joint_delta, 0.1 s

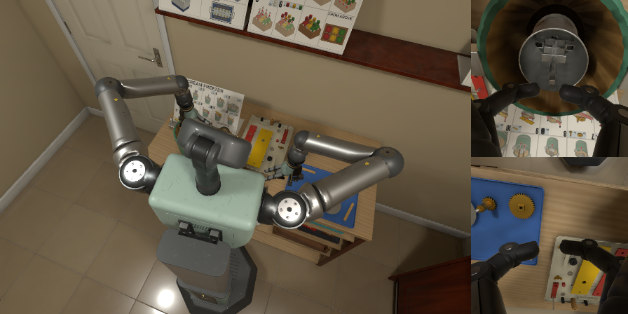R joints 111 56 -125 133 -69 -4 68, 376 -264 221, -1 0 -100, -9 100 0, 22, tips 0 -20 128, 23 103 129, 0 19 130, -23 102 130. L joints 107 44 -121 99 -64 9 47, 555 267 233, 5 -6 -100, 12 99 -6, 20, tips 0 20 129, 23 -103 129, 0 -18 131, -23 -103 129. Torso joints 920. Base. Camera -242 -132 1327, 52 10 -85, 24 -97 3

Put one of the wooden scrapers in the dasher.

R500500500500500500500499t500500500i500500500m500500500r500501499 L500500500500500500500507t500507507i500500500m500493506r500500500 B500500500
